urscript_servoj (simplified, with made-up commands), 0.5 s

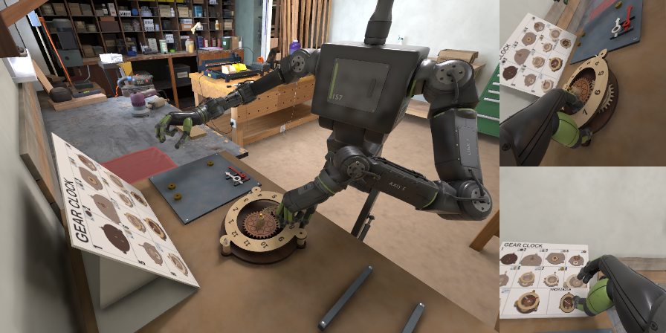R joints 3 60 -9 110 -1 -23 96, 562 -363 1028, 73 37 -57, 68 -45 58, 32, tips 15 23 124, 24 70 126, 7 70 125, -10 40 66, -22 39 59. L joints 37 28 -48 109 40 -73 -1, 469 52 890, 12 8 -99, -59 80 0, 24, tips 15 -27 124, 24 -66 125, 6 -67 125, -10 -40 65, -21 -39 59. Torso joints 459. Base. Camera 886 252 1362, -63 -55 -54, -67 75 2
right: servoj([0.0517, 1.0405, -0.1568, 1.9171, -0.0107, -0.4046, 1.6766])
right: rq_move(170)
right: set_thumb([0.015, 0.023, 0.124])
right: set_index([0.024, 0.070, 0.126])
right: set_middle([0.007, 0.070, 0.125])
right: set_ring([-0.010, 0.040, 0.066])
right: set_little([-0.022, 0.039, 0.059])
left: servoj([0.6509, 0.4824, -0.8444, 1.8995, 0.6930, -1.2753, -0.0120])
left: rq_move(192)
left: set_thumb([0.015, -0.027, 0.124])
left: set_index([0.024, -0.066, 0.125])
left: set_middle([0.006, -0.067, 0.125])
left: set_ring([-0.010, -0.040, 0.065])
left: set_little([-0.021, -0.039, 0.059])
set_torso([0.459])
set_base([0.000, 0.000, 0.0000])

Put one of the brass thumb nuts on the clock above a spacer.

right: set_middle([0.007, 0.071, 0.126])
right: set_little([-0.021, 0.039, 0.059])
left: servoj([0.6659, 0.4758, -0.8416, 1.9017, 0.7002, -1.2925, -0.0071])
left: rq_move(161)
left: set_thumb([0.015, -0.021, 0.124])
left: set_index([0.024, -0.072, 0.125])
left: set_middle([0.006, -0.073, 0.125])
left: set_ring([-0.010, -0.040, 0.066])
set_base([0.000, 0.000, 0.0001])
